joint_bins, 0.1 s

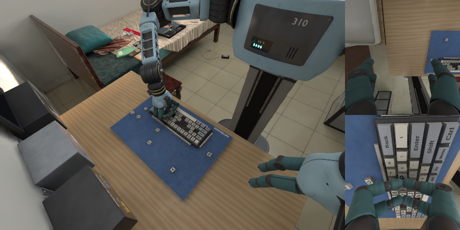R joints 90 69 -113 114 -88 58 42, 409 -240 38, 0 26 -97, -100 1 0, 0, tips 19 -6 109, 19 6 109, -19 6 109, -19 -6 109. L joints 113 40 -99 82 -73 99 -48, 524 211 296, 0 0 -100, 0 -100 0, 112, tips 19 66 131, 19 -66 131, -19 -66 131, -19 66 131. Torso joints 690. Base. Camera 682 110 606, -40 -47 -79, -68 73 -9

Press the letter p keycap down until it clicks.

127 127 128 127 128 127 127 0 128 128 128 128 128 128 128 128 128 128 128 128 128 128 128 128 128 128 128 255 128 128 128 128 128 128 128 128 128 128 128 128 128 128 128 128
